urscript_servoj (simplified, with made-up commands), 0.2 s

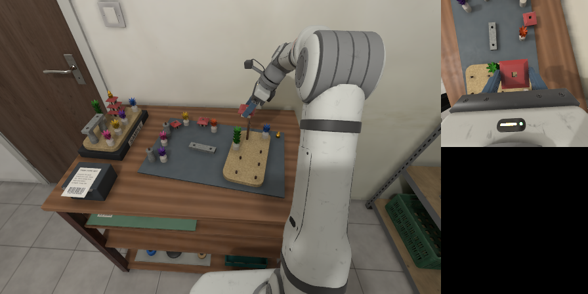R joints 8 31 85 30 63 -94, 670 13 184, 13 42 -90, 95 -30 0, 60. Torso joints 437. Camera 4 146 651, 71 -3 -71, -5 -100 0
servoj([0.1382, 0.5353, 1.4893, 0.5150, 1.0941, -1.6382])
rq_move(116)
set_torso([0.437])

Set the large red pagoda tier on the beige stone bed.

servoj([0.1595, 0.5491, 1.5159, 0.5235, 1.0652, -1.6723])
rq_move(139)
